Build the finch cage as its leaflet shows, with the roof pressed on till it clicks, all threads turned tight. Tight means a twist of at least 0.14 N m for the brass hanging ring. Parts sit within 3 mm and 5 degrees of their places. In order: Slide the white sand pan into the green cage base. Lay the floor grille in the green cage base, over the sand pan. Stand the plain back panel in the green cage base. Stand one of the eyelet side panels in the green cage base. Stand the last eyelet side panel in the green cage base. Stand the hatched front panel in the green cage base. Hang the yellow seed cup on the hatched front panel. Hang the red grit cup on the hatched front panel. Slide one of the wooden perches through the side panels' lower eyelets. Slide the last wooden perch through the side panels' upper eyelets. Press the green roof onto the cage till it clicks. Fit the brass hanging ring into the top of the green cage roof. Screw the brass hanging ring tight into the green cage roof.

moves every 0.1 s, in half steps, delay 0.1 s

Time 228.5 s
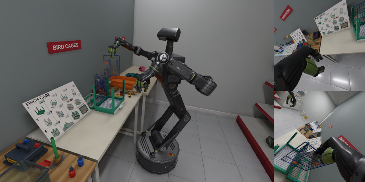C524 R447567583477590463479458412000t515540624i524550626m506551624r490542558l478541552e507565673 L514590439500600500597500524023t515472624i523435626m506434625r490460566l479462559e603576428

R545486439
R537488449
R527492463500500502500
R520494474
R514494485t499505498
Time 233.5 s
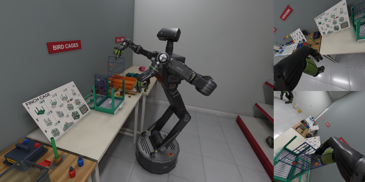C524 R458569570467589469469458415000t515540624i523550625m506551624r490542558l478541552e507562673 L514590439500600500597500524023t515472624i523435626m506434625r490460566l479462559e603576428

hold
R502500500
R502500500500502500500
hold
R504500501
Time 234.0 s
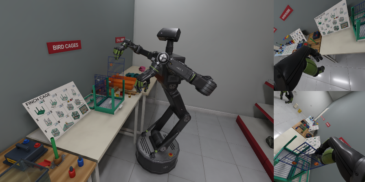C524 R458570570467589469468458415000t515540624i523550625m506551624r490542558l478541552e507562672 L514590439500600500597500524023t515472624i523435626m506434625r490460566l479462559e603576428

hold
R502500500
R501502502
R501506502
R501508502
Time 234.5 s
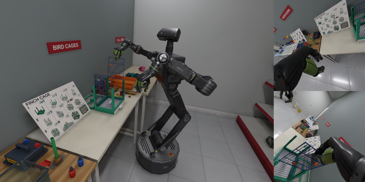C524 R458571570467589469468458415000t515540624i523550625m506551624r490542558l478541552e507562673 L514590439500600500597500524023t515472624i523435626m506434625r490460566l479462559e603576428

R504508501
R504506501
hold
R501498502
hold
